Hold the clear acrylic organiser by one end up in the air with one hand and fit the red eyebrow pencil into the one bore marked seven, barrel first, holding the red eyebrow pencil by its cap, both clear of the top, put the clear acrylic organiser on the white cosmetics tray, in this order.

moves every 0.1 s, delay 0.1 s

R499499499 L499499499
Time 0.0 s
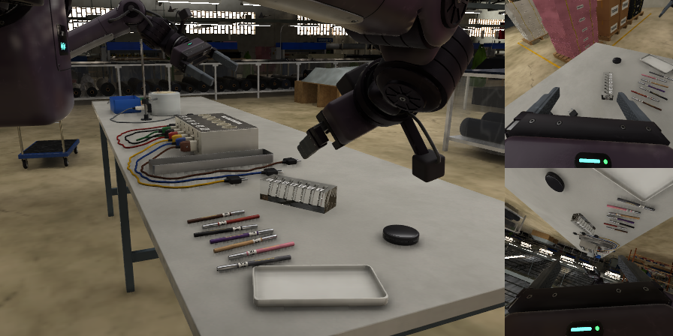C515 R529526401485544589415539466110e474481295 L480514535583547470455524414110e361507522

R499497499 L499497499
R499493499e502494501 L499492499e501492501
R499487500e502486501 L499486499e501485501
R499481499e502481501 L499481499e501480501
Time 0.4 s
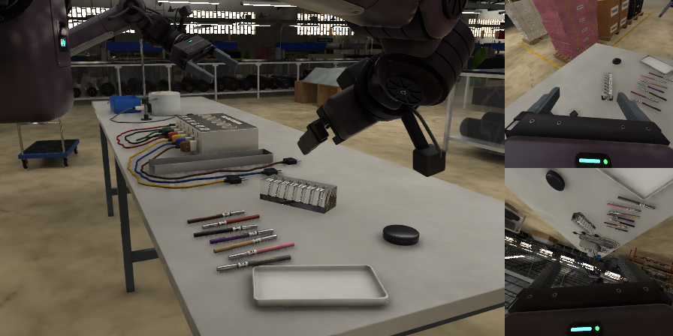C515 R529523401485543589414539466110e474480295 L480511534583547470455524414110e361506522

R499475499e501480501 L498476499e501478502
R499474499e501480501 L499474500e502478502
R499476499e501480501 L499476499e502478502
R499479500e501480501 L499478499e501478501
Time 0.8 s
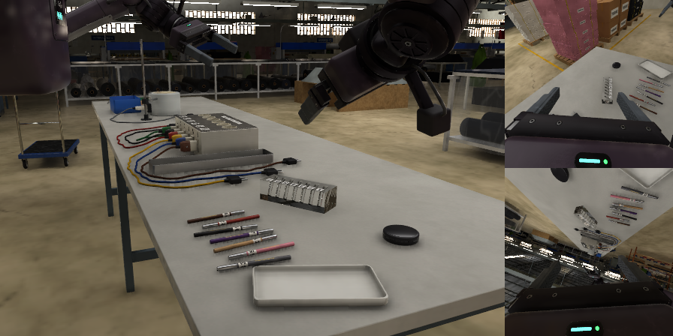C515 R529513401485543589415539466110e474471295 L480501535583547470455524414110e361497522

R499480500e502480501 L499480499e501479501
R498480499e501480501 L499480499e501479501
R498480499e501480501 L499480499e500479501
R499482499e502481501 L499481499e500480501
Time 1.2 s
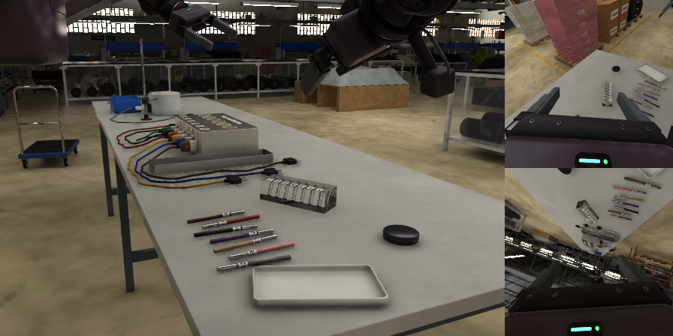C515 R529504401485544589415539466110e474462295 L480492534583547470455524414110e361488522

R499482499e502483501 L499482499e501481501
R499480499e502482501 L499480500e501480501
R499480499e502481501 L499480500e501480501
R499481499e502481501 L498481499e501480501
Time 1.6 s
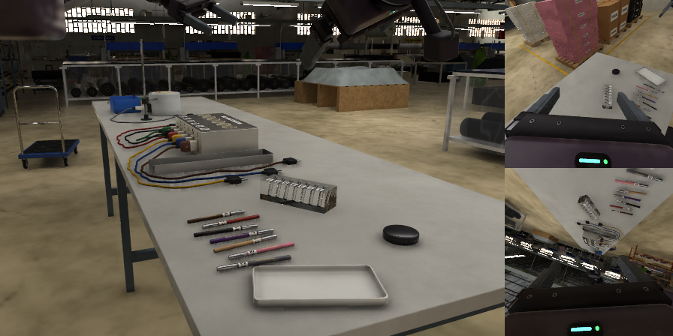C515 R529495401485544589415539466110e474454295 L480484535583547470455524414110e361479522

R499482499e502482501 L498482499e500480500
R499485499e502482502 L499485499e500480500
R499491500e502487502 L499491499e500486500
L499496499
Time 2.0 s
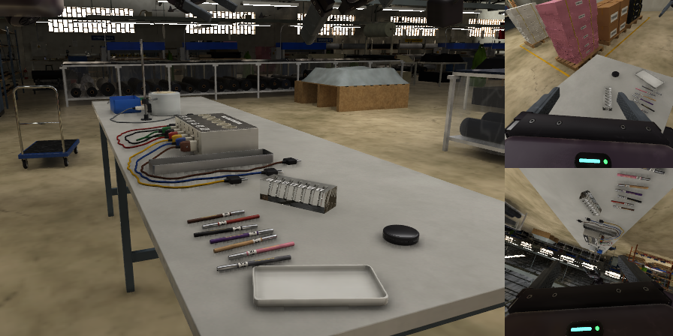C515 R529489401485544589414539466110e474445295 L480477534583547470455524414110e361471522

hold
hold
hold
hold
R493509505500504501460
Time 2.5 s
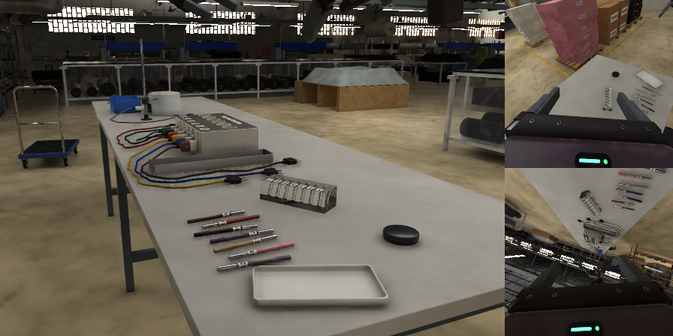C515 R529488402485544589414539466110e474444295 L480477535583547470455524414110e361470522

R488520511499509503460
R484527514498511504460
R483529516498512505500
R482533519498515505460
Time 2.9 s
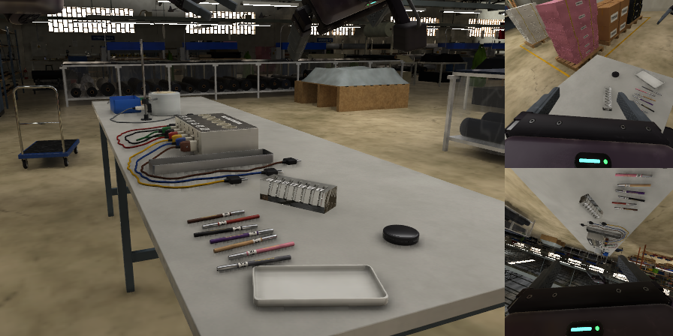C515 R525496406493545589410535475108e472445294 L480476534583547470455524414110e361470522

R481536521497516505460
R479538521497516506460
R479538521498516506460
R479537520498516506469
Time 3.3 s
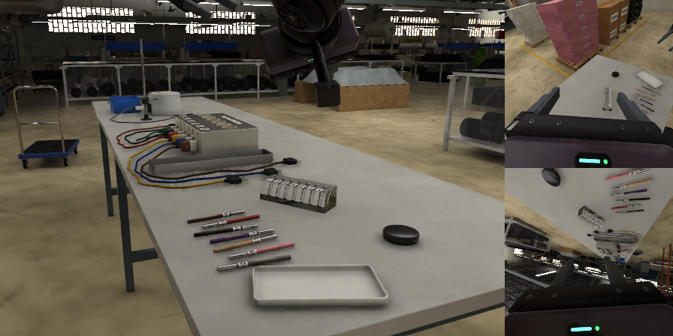C515 R517512415509549587404526495050e472450295 L480476535583547470455524414110e361470522

R479536520497516506500
R479536520497517506500
R479535520497517506500
R478534520497516506500e511532524
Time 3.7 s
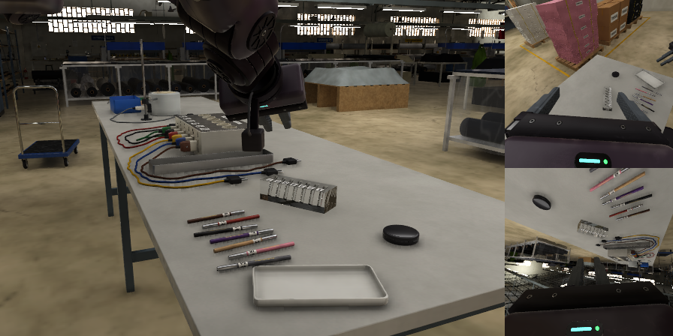C515 R508529425525554580403517519019e476461300 L480476535583547470455524414110e361470522

R478534519497516505500e509534528
R479533519497516505500
R478532519498516506500
R478530519498516506500
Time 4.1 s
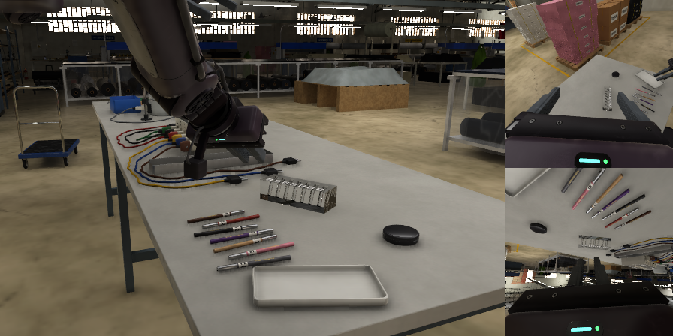C515 R498544434539560570410510542019e479476312 L480476535583547470455524414110e361469522

R478529519497516505500
R478527518497516505500
R478526518497516506500
R478525519497516506500
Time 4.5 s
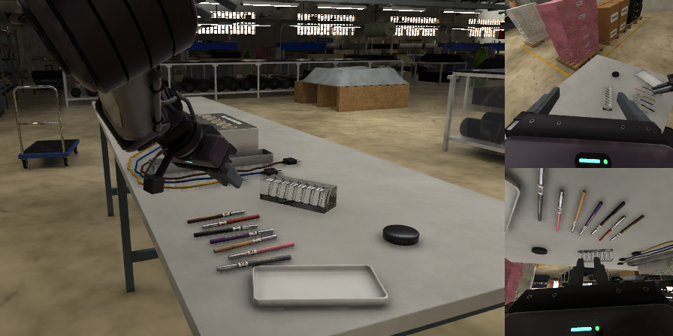C515 R489558442549567556422505563019e476493329 L480477535583547470455524414110e361469522

R477525519498516506500
R477524518498516506500
R479523517497515505500
R482518514498513504500
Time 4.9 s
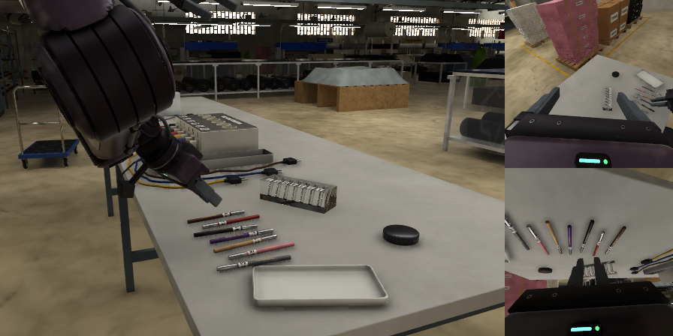C515 R479570451554574540440501580019e468504348 L480477535583547470455524414110e361469522

R487512509499509503500
R492506504499505502500
hold
hold
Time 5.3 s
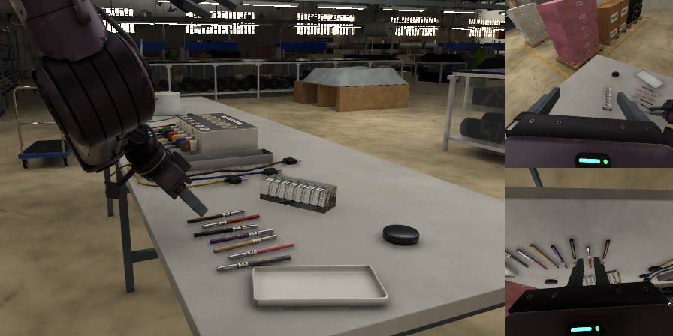C515 R473576456556577530452501588019e461508360 L480477535583547470455524414110e361469522

hold
hold
hold
hold
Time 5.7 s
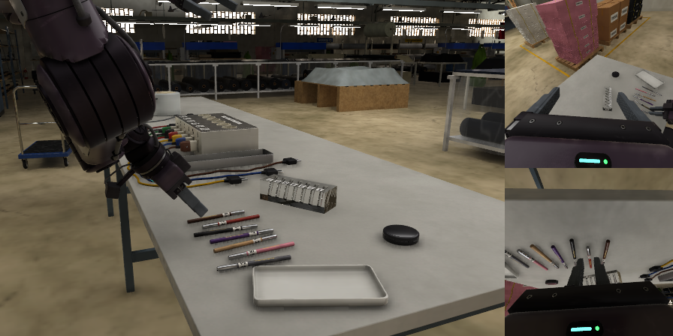C515 R473576456556578530452500588019e461508360 L480476535583547470455524414110e361469522

R499499498
hold
hold
hold
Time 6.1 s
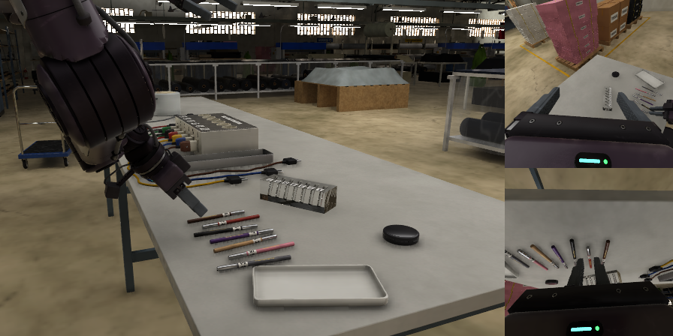C515 R473576456556578530452501588019e461508360 L480477535583547470455524414110e361469522

hold
R503505501
R507510503
R509512504
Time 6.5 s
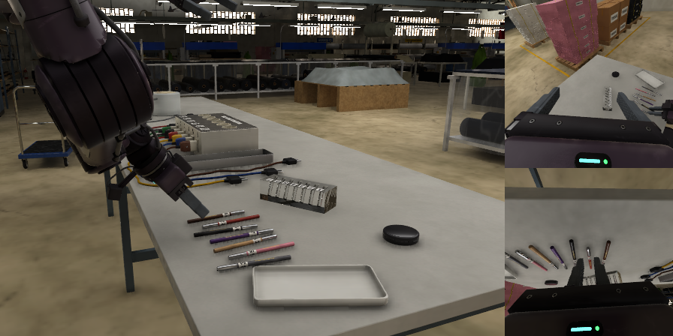C515 R474577457556578530452501588019e461508360 L480477535583547470455524414110e361469522

R510512504501499500500
R508511503
R506509502
R504505501
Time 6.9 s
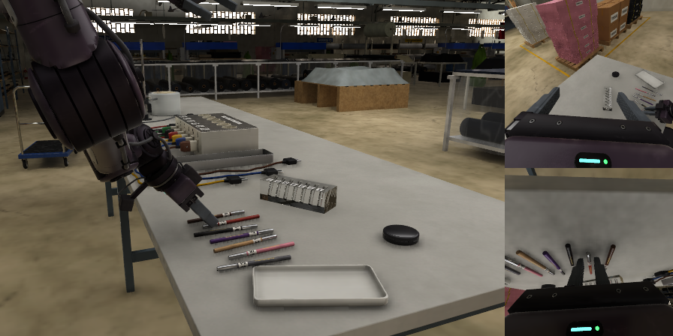C515 R478583459555577531451500587019e458509361 L480477535583547470455524414110e361469522

hold
hold
R499499499500500500481
hold
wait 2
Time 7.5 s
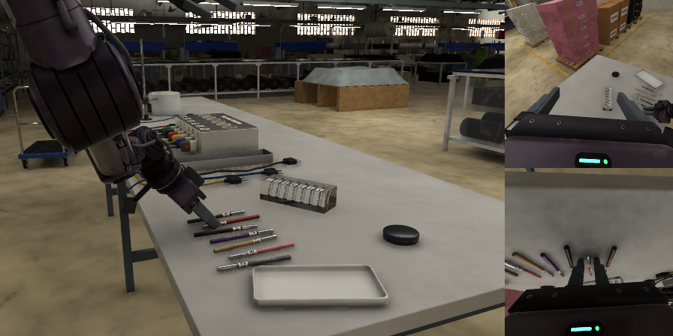C515 R479584459555578531451500587011e458509361 L480477535583547470455524414110e361469522

hold
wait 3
Re505499502
Re515494503
R500500499e521490505
